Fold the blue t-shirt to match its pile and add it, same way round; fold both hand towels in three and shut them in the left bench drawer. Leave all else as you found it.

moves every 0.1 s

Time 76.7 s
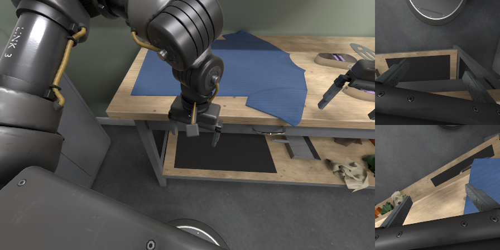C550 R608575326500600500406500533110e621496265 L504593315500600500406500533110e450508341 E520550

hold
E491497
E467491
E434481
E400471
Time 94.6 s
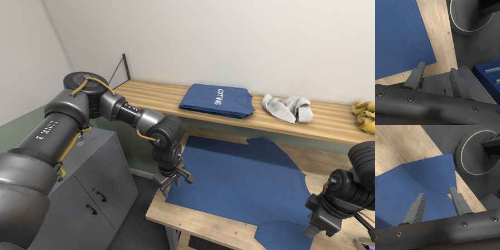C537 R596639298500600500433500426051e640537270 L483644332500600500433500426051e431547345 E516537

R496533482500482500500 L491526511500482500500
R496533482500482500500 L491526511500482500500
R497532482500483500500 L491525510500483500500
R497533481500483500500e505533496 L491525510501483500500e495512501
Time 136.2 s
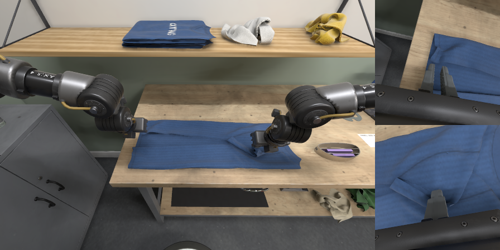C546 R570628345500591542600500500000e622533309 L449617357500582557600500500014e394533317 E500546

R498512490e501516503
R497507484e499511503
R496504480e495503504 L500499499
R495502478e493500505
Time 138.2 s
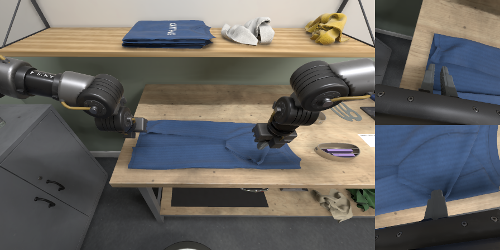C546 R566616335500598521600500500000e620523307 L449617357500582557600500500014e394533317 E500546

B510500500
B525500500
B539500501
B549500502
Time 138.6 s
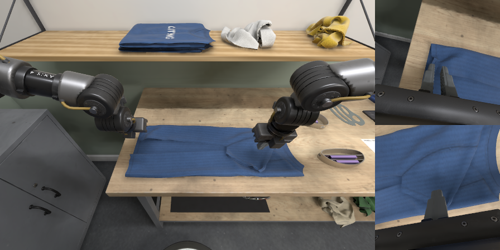C545 R566616335500598521600500500000e620523306 L449617358500582558600500500014e394533316 E500546

B550500502
R500500501 B543500502
B530500501
B512500502
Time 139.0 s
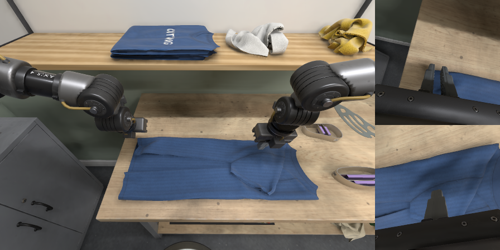C546 R567617334500598520600500500000e620523304 L449618357500582557600500500014e395533315 E500546

B502500510
B499500524
R498499499 L498499498 B500500541
B500500555
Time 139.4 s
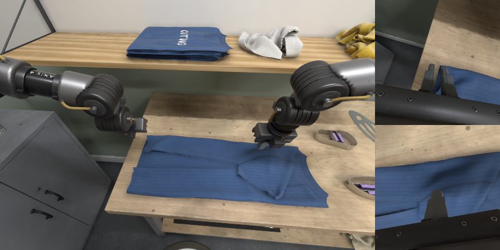C545 R566616335500598521600500500000e622523305 L449617357500582557600500500014e396533320 E500546

L497502503500499500500 B500500565
R498499500 L498500500500499500500 B500500568
R499498498 L499498497 B500500566
B500500560
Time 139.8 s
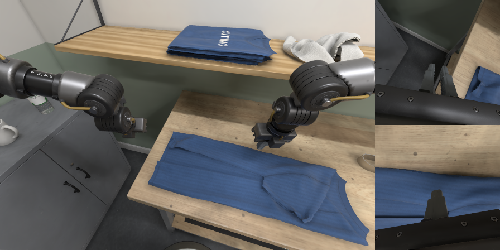C546 R566616335500598521600500500000e622523305 L449617357500582557600500501014e397533320 E500546

L501500500 B500500548
B500500532
R502501500 B500500516
R503500498 L503499500
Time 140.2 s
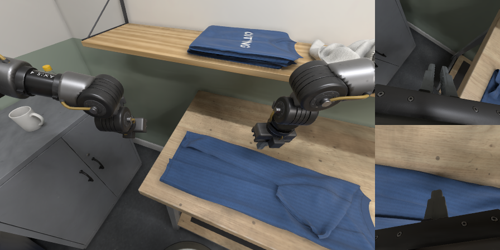C546 R566616335500598520600500500000e620523307 L449618357500582557600500501014e395533317 E500546

hold
hold
hold
hold
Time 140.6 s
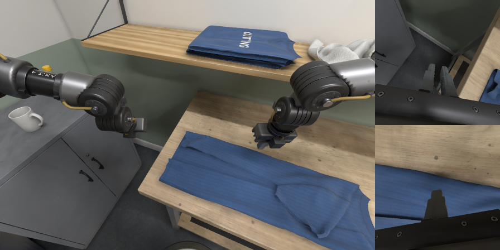C546 R566616335500598521600500500000e620523307 L449617357500582557600500501014e395533317 E500546

hold
hold
hold
R492500494500501500540 L508500502499501500532
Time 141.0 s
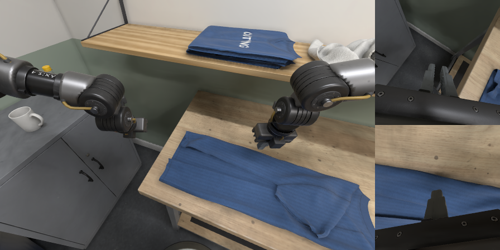C546 R566616335500598521600500500000e620523307 L449617357500582557600500501014e395533318 E500546

R482500488499503500540 L516500506498503499500
R470500482498504499540 L525499509496505499500
R462500479498505499539 L532499510495506499500
R457501477498506500500 L536499510495507498500
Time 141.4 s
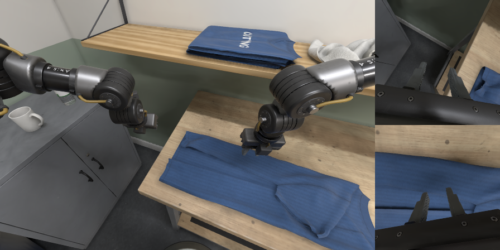C546 R554616327502598519600499494043e608521314 L461617361505585552600499493046e401533320 E500546

R458501479498506500500e448490520 L535500509495507498500
R457501480497506500500e445490517 L534500508495507498500
R457501482497506499500 L532500506495506498500
R456502483498506500500 L532500504494506498500
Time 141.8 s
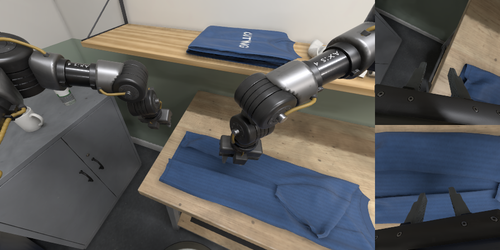C546 R536617319504599515599498485046e586517321 L475617364512589545599495485046e409534323 E500546

R456501485498505500500 L531500503494507499500
R457502488498505500500 L529500502495506500500
R456502490498506501500 L528500500496506502500e526496504
R455503491498506501500 L526502499496506503500e530497504
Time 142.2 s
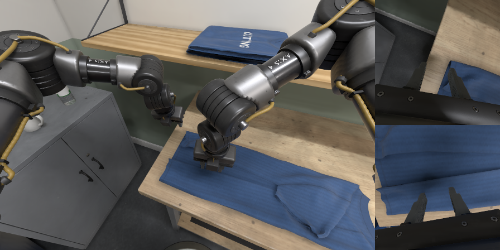C546 R517618314505599512597498477046e565517324 L487618365514592537597495476046e419534326 E500546

R455503492498505501500 L525502499496505503500e529498503
R454503494499505502500 L524504498496505503500
R453504496499506502500 L524504497496505504500
R453505498499506502500e461507495 L523505496495506504500
